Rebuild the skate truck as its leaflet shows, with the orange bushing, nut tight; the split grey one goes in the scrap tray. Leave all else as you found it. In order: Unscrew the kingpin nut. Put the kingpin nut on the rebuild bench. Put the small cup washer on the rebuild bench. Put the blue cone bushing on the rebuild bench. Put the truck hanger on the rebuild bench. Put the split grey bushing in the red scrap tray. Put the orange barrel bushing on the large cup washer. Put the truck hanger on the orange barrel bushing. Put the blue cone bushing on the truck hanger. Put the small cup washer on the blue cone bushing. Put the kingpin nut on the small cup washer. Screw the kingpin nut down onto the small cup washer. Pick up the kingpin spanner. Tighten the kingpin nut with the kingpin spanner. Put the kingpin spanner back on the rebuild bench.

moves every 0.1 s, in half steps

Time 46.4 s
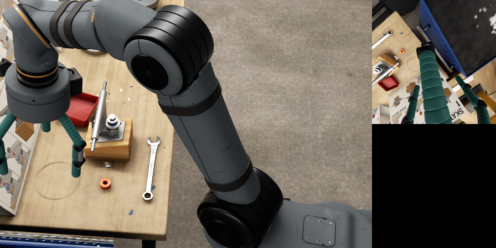C551 R441710395491599489507490401128e497620375

R500500500500500500460
R512508522501494499460
R530518559504486498460
R544526591507482498460
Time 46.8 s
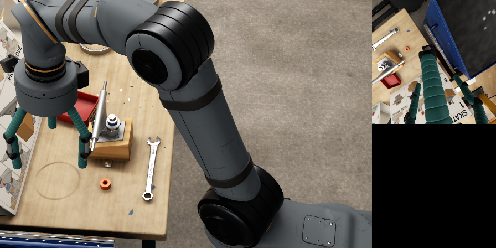C551 R445712403492599491514492401113e498620378

R552532605508478497460
R554534606507476496460
R551534606507476496460
R551536606508476497460
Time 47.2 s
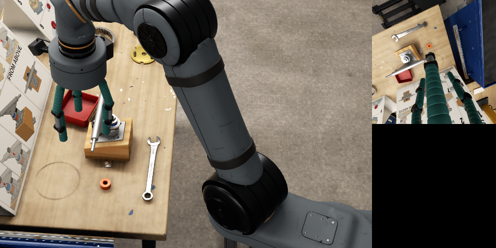C551 R457720426496600495531496405077e499623391

R554538606510476495460
R549538596508478494460
R540538580507480496467
R524528550504488498500
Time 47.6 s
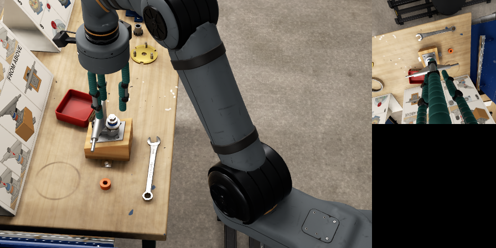C551 R467728446500600499546499411041e501628404

R510512521503496500500
hold
hold
hold
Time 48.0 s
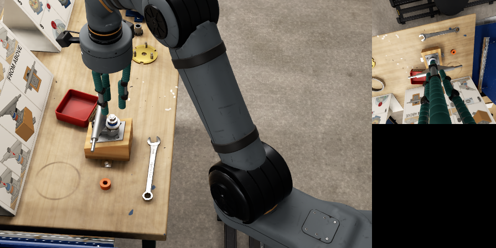C551 R467729447500600500547500412030e501629406

hold
hold
hold
Re491506489
hold
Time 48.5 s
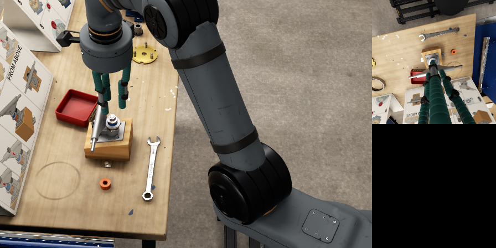C551 R467729447500600500546500411030e500629405

Re490512485
Re488516483
hold
Re493510490
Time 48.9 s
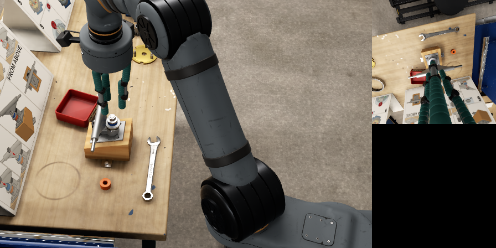C551 R467729446500600500546500411030e499632403

hold
hold
hold
hold
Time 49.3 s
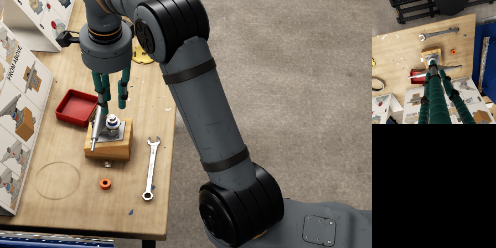C551 R467729447500600500547500411030e498633402

R508528500
R516554498500502500500
R510554498
R503538500
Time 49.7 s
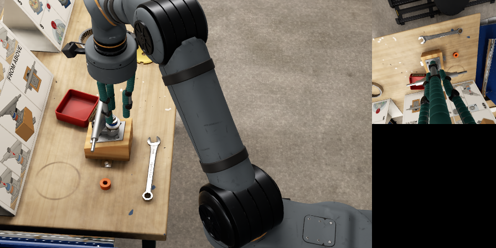C551 R469737447500600500546500411030e497635403

R500518500
hold
hold
R500500500500500500485
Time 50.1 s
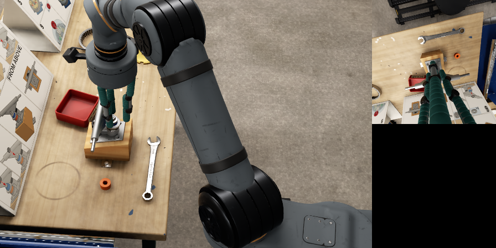C551 R469739446500600500546500411030e497636404

hold
hold
hold
hold
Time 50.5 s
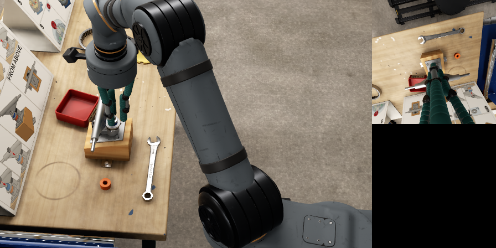C551 R469740447500600500546500411018e497636404

hold
hold
hold
R501500501501464499494
R502500504501430499500
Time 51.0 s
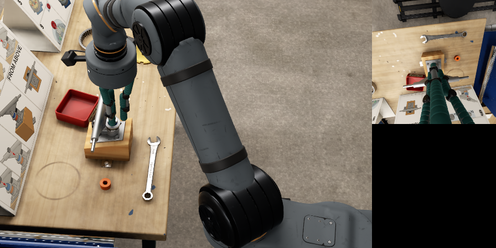C551 R469740447500600501561500421018e497636404

R500500506500418500493
R499500504500424500510
R500500503500454500506
hold
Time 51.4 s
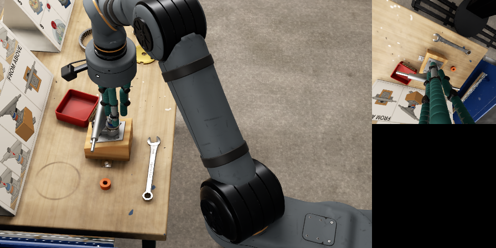C551 R469740448500600500589500454023e497635405

hold
R500500500500508500500
R500500497500546500500
R501500493500588500500
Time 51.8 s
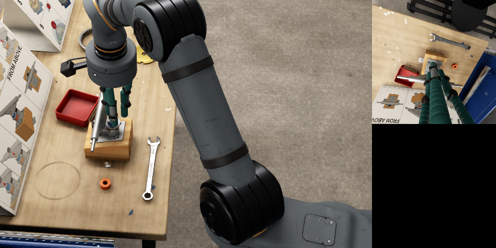C551 R469740447500600500575500434023e497636405

R501500493500608500500
R500500492500610500500
R498500493500606500500
R498500493500594500492
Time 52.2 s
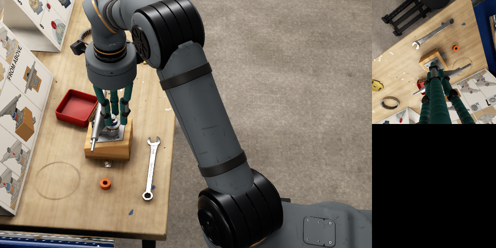C551 R469740446500600500505500400023e497637402

R498500496500558500500
hold
hold
R501500501500492500500
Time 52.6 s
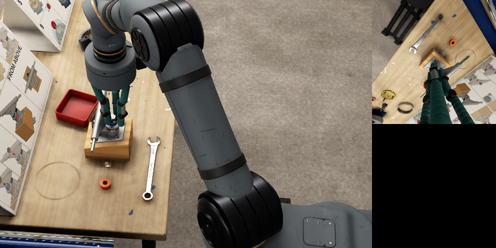C551 R469740445500600500489500401018e496637402

R502500504500462500500
R503500506500430500500
R502500507500412500500
R502500507501408499500
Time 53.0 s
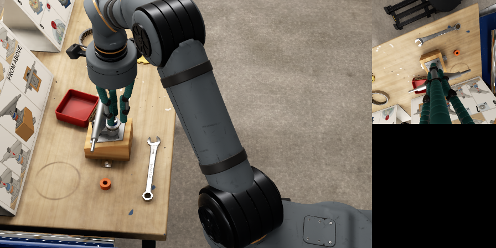C551 R469740446500600500540500408018e497637403

R499500507501410499500
R497500506500418500506
R499500504500450500500
R500500500500482500500
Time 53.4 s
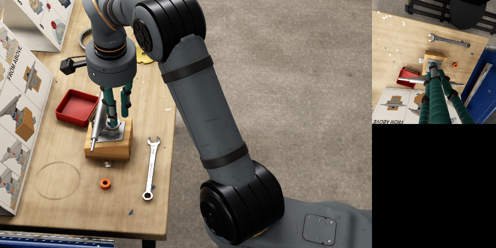C551 R469739448501600500578500437024e497636405

hold
R501500499500508500500
R511500503500548500500
R518498501500582500500
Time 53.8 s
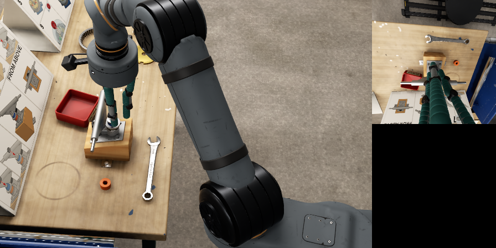C551 R471739448501600500562500421024e497636405

R515498492501562501500
R501500482500522500500
R481500485
R467500497
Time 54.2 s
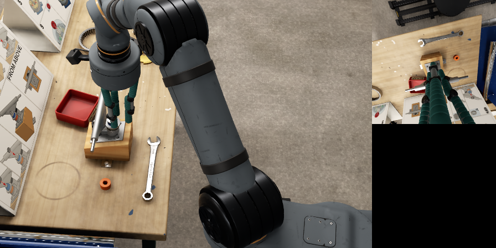C551 R470739446501600500545500411024e498635403

R469500509
R489502514
R517500514
R534498505
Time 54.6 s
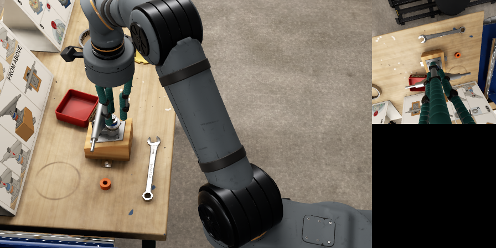C551 R469739447501600499546499411024e496637404

R528498491501500501500
R508500483
R481502485
R467500497
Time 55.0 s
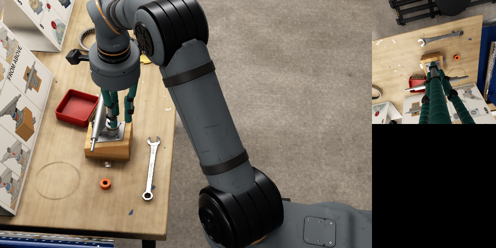C551 R470739446500600501546501411024e498635402

R472500509
R489500514
R516500512
R533500503
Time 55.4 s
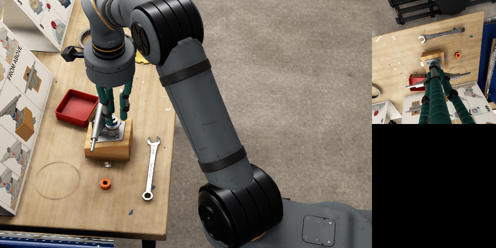C551 R469739447500600500546500411024e497637404

R527500492
R509500484
R483500486
R467500497
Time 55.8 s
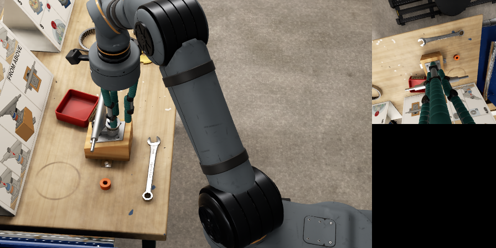C551 R470739446500600501546501411024e498635402

R473500508
R489502514
R517500514
R533498503
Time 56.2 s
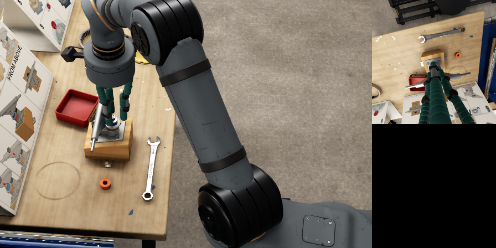C551 R469739447500600500546500411024e496637404

R527498492
R508500486
R483502486
R467500497
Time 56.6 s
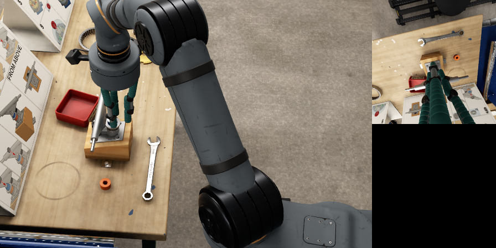C551 R470739446500600501546501411024e498635402

R473500508
R490500513
R516500512
R531500505
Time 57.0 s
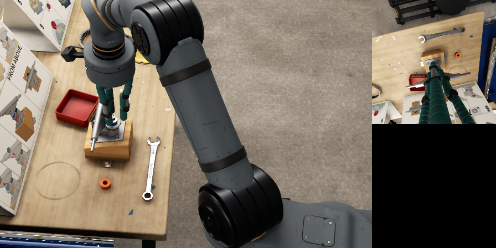C551 R469739447500600500546500411024e497637404

R527500492
R509500484
R483500486
R467500497
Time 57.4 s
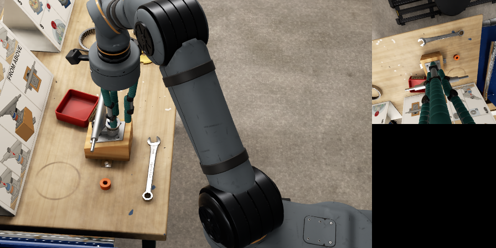C551 R470739446500600501546501411024e498635402

R473500508
R489500514
R517500514
R533500503
